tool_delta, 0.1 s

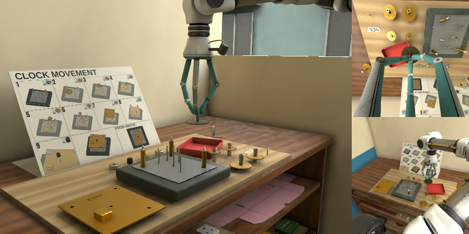R 61 165 931, 0 100 0, -95 0 -32, 7, tips 0 -9 199, 10 5 199, -8 5 200. Base. Camera 320, 0 20 98, 100 0 0

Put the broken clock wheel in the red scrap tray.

R465477508500499514493t500506498i491494497m508496497 B500500500
